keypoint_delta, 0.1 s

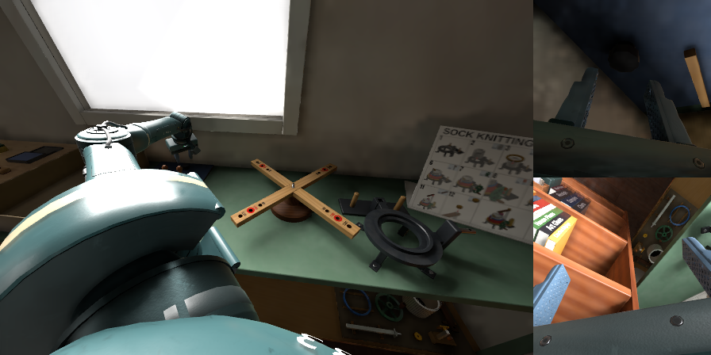R 449 73 -65, 0 100 0, -61 0 79, 110. L -373 403 704, -29 90 34, -75 0 -66, 47. Base. Head 52 36. Camera 479, 0 59 81, 100 0 0

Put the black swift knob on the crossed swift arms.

R500500500 L493507508499499501500499500 B500500500
